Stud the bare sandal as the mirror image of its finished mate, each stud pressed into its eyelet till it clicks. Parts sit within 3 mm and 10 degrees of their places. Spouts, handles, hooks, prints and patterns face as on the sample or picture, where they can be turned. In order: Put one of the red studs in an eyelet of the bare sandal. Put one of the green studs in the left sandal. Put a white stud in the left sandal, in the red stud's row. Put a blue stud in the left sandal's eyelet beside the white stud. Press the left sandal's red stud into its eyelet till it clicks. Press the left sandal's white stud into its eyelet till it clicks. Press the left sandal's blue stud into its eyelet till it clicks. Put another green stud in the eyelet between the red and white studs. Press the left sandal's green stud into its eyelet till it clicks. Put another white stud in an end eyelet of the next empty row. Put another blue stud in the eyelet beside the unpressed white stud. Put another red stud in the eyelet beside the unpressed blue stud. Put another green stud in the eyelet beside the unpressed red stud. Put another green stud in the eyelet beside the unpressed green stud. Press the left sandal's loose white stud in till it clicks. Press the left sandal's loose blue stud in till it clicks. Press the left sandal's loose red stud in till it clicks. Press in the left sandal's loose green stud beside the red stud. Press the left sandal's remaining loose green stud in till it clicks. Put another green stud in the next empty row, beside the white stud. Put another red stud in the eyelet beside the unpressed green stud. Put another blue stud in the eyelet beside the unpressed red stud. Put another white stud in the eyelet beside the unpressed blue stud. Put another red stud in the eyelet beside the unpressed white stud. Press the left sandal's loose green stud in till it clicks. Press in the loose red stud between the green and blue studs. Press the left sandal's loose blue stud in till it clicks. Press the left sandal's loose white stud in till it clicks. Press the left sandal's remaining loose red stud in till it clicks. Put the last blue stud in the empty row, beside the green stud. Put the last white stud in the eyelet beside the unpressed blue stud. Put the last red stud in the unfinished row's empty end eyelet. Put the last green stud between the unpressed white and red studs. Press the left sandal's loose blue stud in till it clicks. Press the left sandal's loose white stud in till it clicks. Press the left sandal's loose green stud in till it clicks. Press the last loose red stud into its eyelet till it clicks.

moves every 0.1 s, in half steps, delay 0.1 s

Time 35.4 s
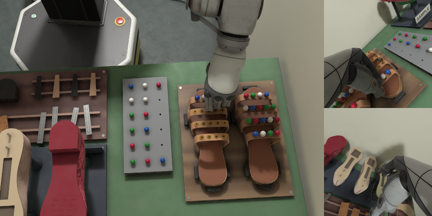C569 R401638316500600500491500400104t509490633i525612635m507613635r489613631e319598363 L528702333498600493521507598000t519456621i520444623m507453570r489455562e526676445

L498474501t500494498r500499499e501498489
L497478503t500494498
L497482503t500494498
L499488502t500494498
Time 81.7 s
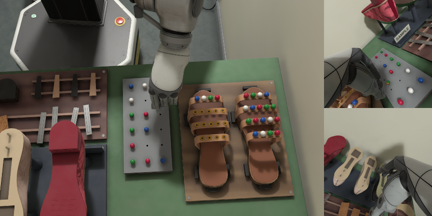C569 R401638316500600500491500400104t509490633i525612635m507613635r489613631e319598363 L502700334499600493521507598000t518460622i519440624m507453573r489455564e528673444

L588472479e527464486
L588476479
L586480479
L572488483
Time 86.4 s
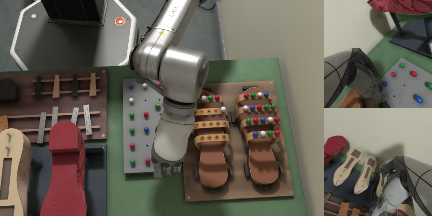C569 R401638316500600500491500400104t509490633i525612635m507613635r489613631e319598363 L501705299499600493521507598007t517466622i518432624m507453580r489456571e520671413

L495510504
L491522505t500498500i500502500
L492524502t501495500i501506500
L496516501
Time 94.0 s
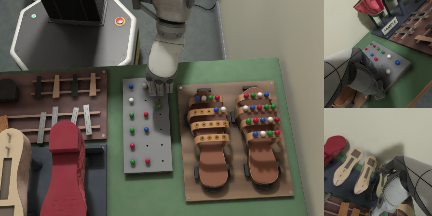C569 R401638317500600500491500400104t509490633i525612635m507613635r489613631e319598363 L497710347499600493521507598000t518460623i519438624m507453580r489456571e523678459

Lt501494497i501505497m500500496r500500497
hold
Lm500500497r500500497
L498492501m500500497r500500497
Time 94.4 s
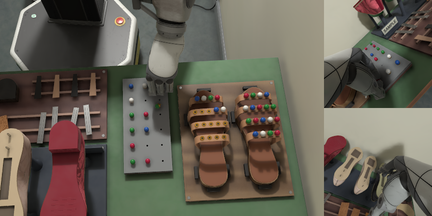C569 R401638316500600500491500400104t509490633i525612635m507613635r489613631e319598363 L497710347499600493521507598000t518460623i519439624m507453577r489456569e523678459

L498482501t500496499i500503499m500500497r500500497
L504472499m500500497r500499498
L512466492
L525462480
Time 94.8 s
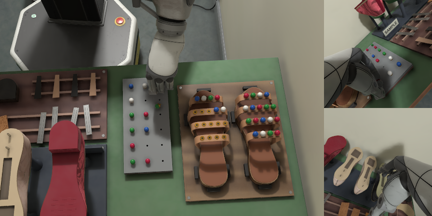C569 R401638316500600500491500400104t509490633i525612635m507613635r489613631e319598363 L498707347499600493521507598000t518459623i519439624m507453573r489456565e524677458

L541458469
L555454459
L563456453
L568458447
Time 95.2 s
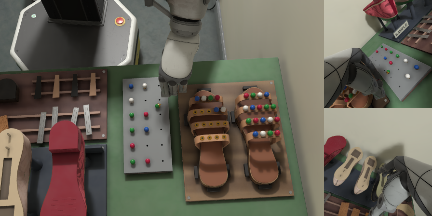C569 R401638316500600500491500400104t509490633i525612635m507613635r489613631e319598363 L506699340499600493521507598000t518459623i519438624m507453573r489455565e531671451

L570464446e521468450
L564476454
L550488465
L533496476
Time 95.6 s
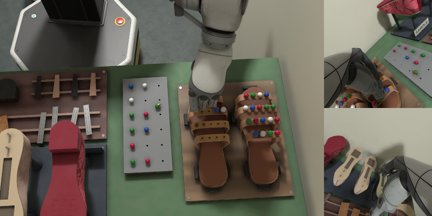C569 R401638316500600500491500400104t509490633i525612635m507613635r489613631e319598363 L521693329498600493521507598000t518459623i519438624m507453573r489455565e536663442

L516500489
L504500499
hold
hold
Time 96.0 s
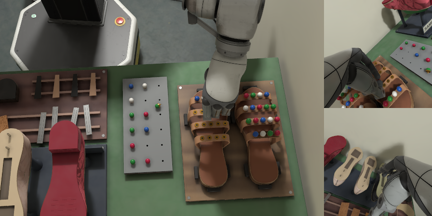C569 R401638316500600500491500400104t509490633i525612635m507613635r489613631e319598363 L526693325499600493521507598000t518459623i519438624m507453573r489455565e537662439

L499508502
L497518503
L497518503
L499510502
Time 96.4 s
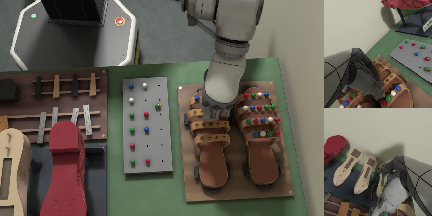C569 R401638316500600500491500400104t509490633i525612635m507613635r489613631e319598363 L526695325499600493521507598000t518459623i519438624m507453573r489455565e536663439

L499506502
L499504502
L499504502
L499500502
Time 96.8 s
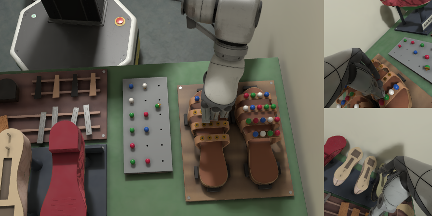C569 R401638317500600500491500400104t509490633i525612635m507613635r489613631e319598363 L526697325499600493521507598000t518459623i519438624m507453573r489455565e536663439

hold
hold
Lt500497499m500500501
Lt500499500i500501500m500500501
L499498502t500501500i500499500m500500499
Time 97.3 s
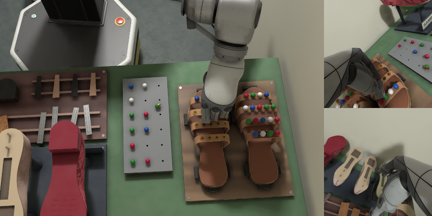C569 R401638316500600500491500400104t509490633i525612635m507613635r489613631e319598363 L526697325499600493521507598000t518459623i519439624m507453573r489455565e536664439

Lm500500499
Lt500502500i500498500
hold
Lt500502500m500500501
